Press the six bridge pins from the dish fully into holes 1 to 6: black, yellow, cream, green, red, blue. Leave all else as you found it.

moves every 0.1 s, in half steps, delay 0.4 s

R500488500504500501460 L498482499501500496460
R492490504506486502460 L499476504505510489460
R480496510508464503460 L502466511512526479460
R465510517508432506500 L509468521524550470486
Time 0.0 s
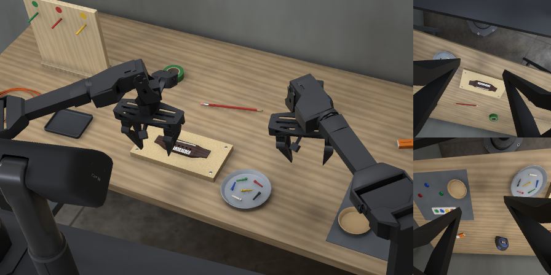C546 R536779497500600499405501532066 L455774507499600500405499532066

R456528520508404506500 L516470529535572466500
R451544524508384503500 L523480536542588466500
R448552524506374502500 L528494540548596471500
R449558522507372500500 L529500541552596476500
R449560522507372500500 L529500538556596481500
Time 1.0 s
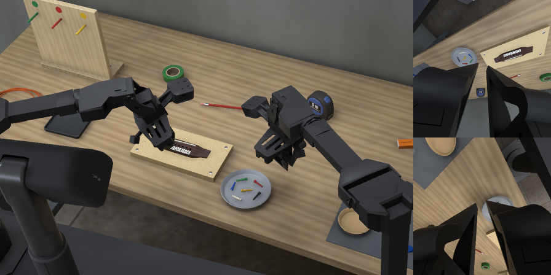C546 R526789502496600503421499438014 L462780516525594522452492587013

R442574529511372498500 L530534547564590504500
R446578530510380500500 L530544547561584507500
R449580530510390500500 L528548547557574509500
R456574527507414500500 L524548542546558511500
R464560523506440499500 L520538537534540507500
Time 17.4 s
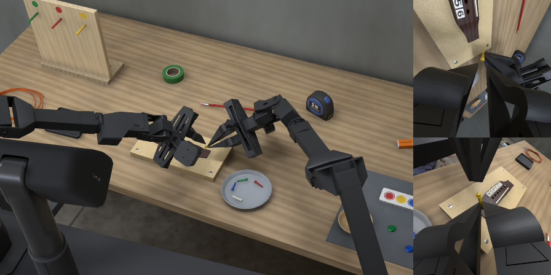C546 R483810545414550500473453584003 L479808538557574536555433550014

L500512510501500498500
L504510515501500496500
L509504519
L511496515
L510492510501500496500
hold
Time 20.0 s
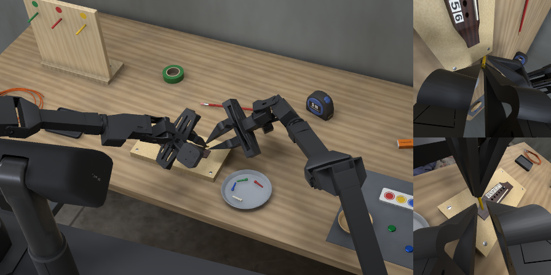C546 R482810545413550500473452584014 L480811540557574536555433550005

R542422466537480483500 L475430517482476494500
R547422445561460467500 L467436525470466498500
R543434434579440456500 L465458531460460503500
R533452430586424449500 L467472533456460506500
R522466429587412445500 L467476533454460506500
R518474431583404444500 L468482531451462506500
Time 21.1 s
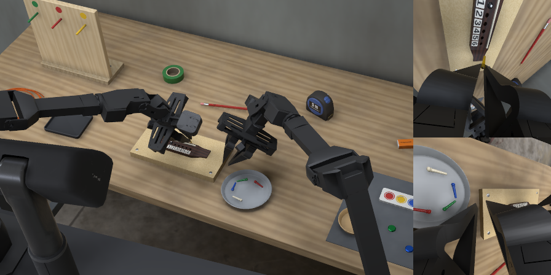C546 R492811529444583495418445518014 L470809546539589522538463585005

R506504447529416460500 L472508532469480502500
R504524456516438467500 L481508523482488501500
R503526468506460477500 L491504516
R501516481 L497496510497496498500
R501506491502490494500
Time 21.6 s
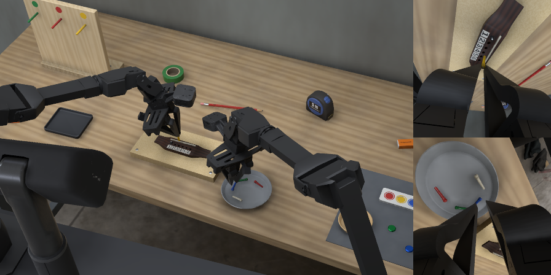C546 R495818517481598498420483442014 L462811552532595498521495598005

R501502496 L504488505
hold
hold
hold
L506492502498494496500
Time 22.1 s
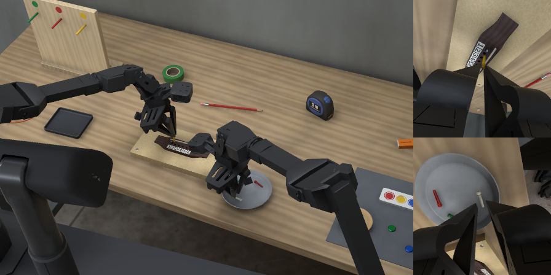C546 R495823512494600499434495425014 L460814554531595493517502599005

L509496501495488496500
L509502501
L508506503498492499500
L506510502498496499500
L504514501499498502500
L503510500
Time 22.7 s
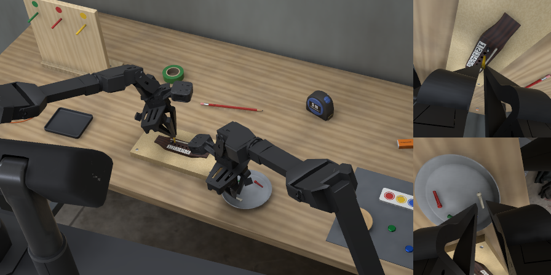C546 R496823512494600499434495425014 L460814554531595492514504599005

hold
L506502499
L506498499
hold
hold
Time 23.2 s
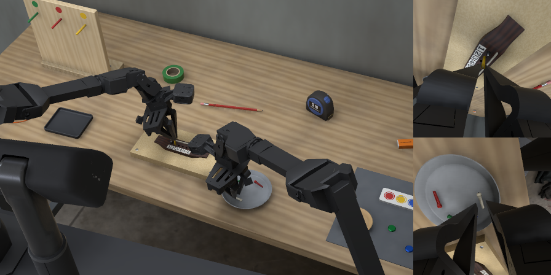C546 R496823512494600499434495425014 L460817554530595492511505599005

R495500504500500503500 L504502498501506498500
R494504505 L502508497501512498500
R493506507502502504500 L499520494500512500500
R494504508 L496530495498508503500
L493542493
R498498506 L490544493495502506500
L489550492
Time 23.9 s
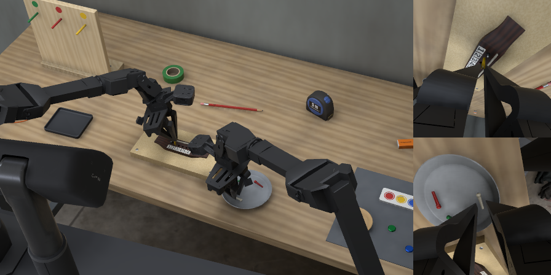C546 R495824511494600498434495425014 L460818554530595491513505599005

L487554491495502511500
L487546491
L488542489496500509500
L496518495498500503500
L504494498501500498500
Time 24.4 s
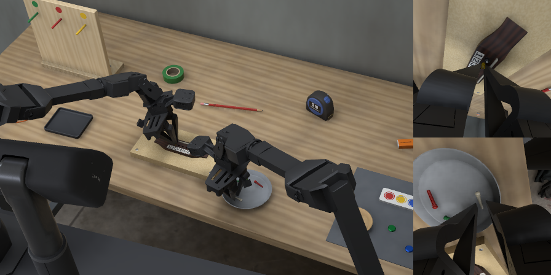C546 R495825512493600499434495425014 L460821554530595490517505598005

L506490499502500497500
L506488499
hold
hold
R500496503502500501486 L506488499502500497510
L506488499502500497508
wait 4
R497458508506500505500 L508458503505500494500
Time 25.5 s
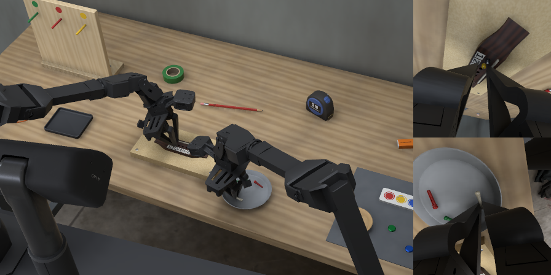C546 R495825512493600499434495425003 L460821554530595490516505599013

R494428515509504509500 L509434504509500491500
R490426530500528520500 L514422498517504490500
R486432547491558533500 L520416490527508487500
R483438564482586546500 L532410479542518486500
R482450573472602552500 L541416468553526484500
R479462576460610555500 L547422462561532485500
R475468578452610556500 L548424461563536481500
R473468582443608558500 L548426461563538481500
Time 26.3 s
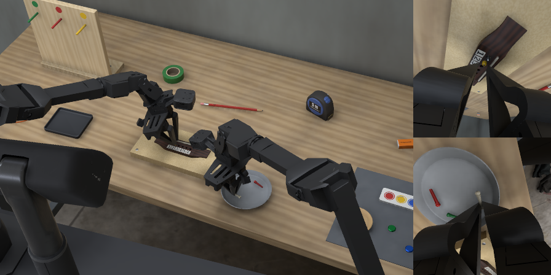C546 R494823513490600498430491430003 L460820553529595492517503598013

R475468583439604557500 L547426462560540479500
R475466586431600558500 L548428461558542478500
R474466587428594559500 L548428461556544477500
R473464584429582557500 L547436462551542478500
R474464577437566553500 L546446467544538480500
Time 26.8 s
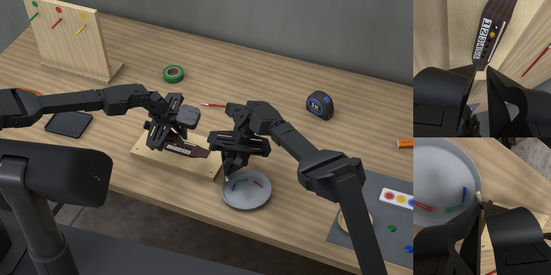C546 R490816526452587493412452503003 L467813547536591519536468588013

R475460566457548543500 L540468475532530486500
R477458552477530532500 L535486483521524491500
R483462537490518520500 L525494489
hold
R495476516 L508500496504504498500
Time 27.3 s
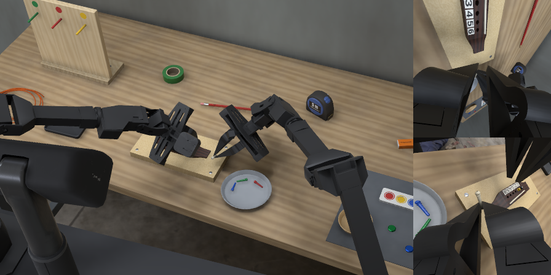C546 R485813540421561496456448573003 L475809540551579535552440560013

hold
hold
hold
L509492509501500496500
L513494519
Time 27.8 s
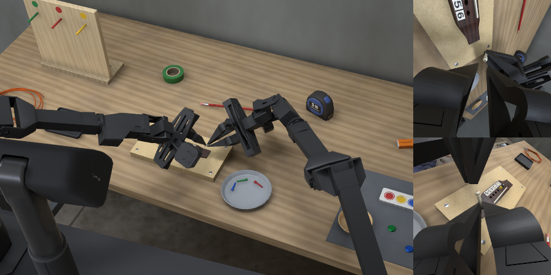C546 R482810546413550500473453584003 L479809538557574536556433549013

L516496526
L517494525
L514490518
hold
hold
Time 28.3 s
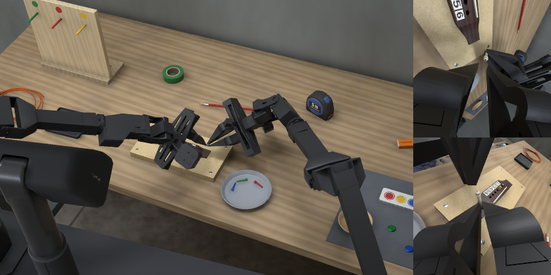C546 R482810546413550500473453584003 L480809538557574537556433548013

L511482505
hold
hold
L511482505502500494486
hold
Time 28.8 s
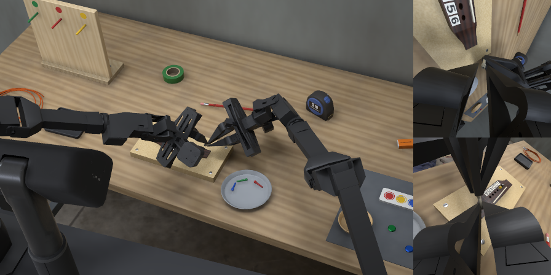C546 R482810546413550500473453584003 L481811541557574537556433548013

hold
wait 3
R498478506505500504511
hold
hold
hold
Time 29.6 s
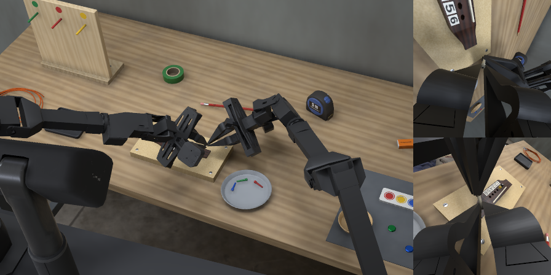C546 R482810547413550500473453584003 L481811541557574537556433548005

R504466505 L503472502500498493500
R513440502508500503500 L493454503499496492500
R534428490503504502500 L484440505492486494500
R564430473494508501500 L475428514479474495500
R581430457507498493500 L470432520470464498500
R576438449538474481500 L474456526462460502500
R556452449570448472500 L473474527456460506500
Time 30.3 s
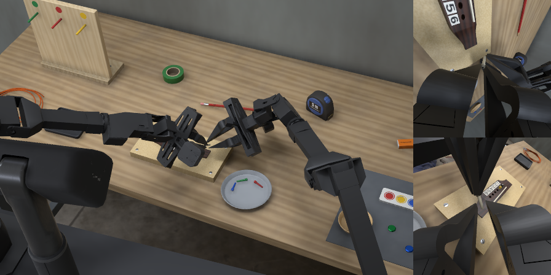C546 R483810546413550500473454584014 L481811541556574536556433550005

R533458455589428466500 L473480527453460508500
R517456463596416466500 L473488527450462508500
R508450471598408467500 L473490527448464507500
R504448478597404469500 L472488529446464506500
R503448482592400468500 L470492530446466506500
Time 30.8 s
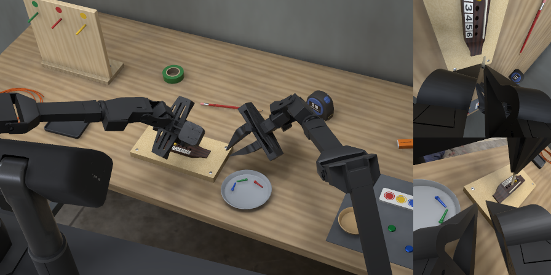C546 R496811538420560496456447573014 L474809544544585530545451575005

R502448484587398469500 L469496532449470505500
R500450483582394468500 L469502532455474504500
R499452484577392469500 L473506530468480504500
R498454486571388467500 L480508525480486503500
R495470486563386467500 L490504517
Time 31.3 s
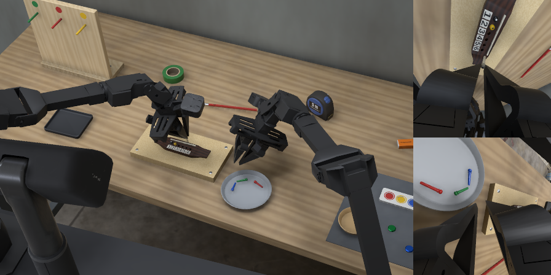C546 R498813532441581492419441496014 L468810549532594507527484595005

R495496484553382464500 L497498510496496499500
R493508485543386464500
R493510485535396466500
R491512489526414472500
R489516492516436477500
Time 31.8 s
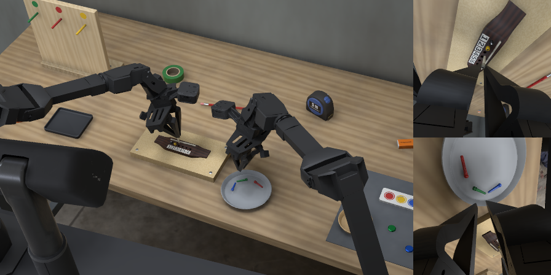C546 R499817528468594494443476421014 L462814553528596493517503599005

R491510496512456484500
hold
R493494503
R495490504503496500500
hold
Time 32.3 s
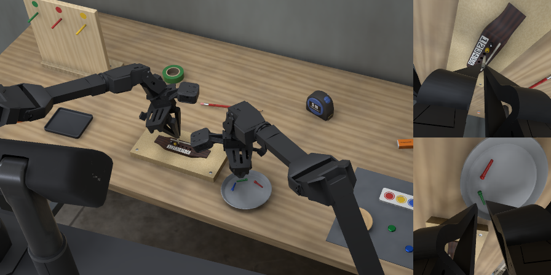C546 R499821525490599499498499400014 L462814553528596492516504599005

hold
L508490503500496497500
L509494501498492496500
L508496499497492498500
L507498500
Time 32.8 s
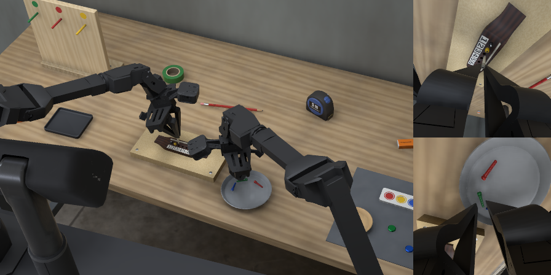C546 R499823525494600499505500400014 L462814553528596492516504599005

L507506500498498499500
L506510502497498500500
L506508502
hold
hold
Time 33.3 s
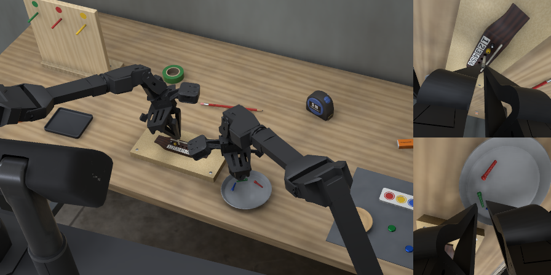C546 R499823525494600499505499400014 L462815553528596491513505599005

hold
R493496503502500501500 L506498502501504498500
R493506500502502501500 L503506500498508499500
R493510500 L501516498
R493510500502502504500 L497526498499506502500
L495536496498502503500
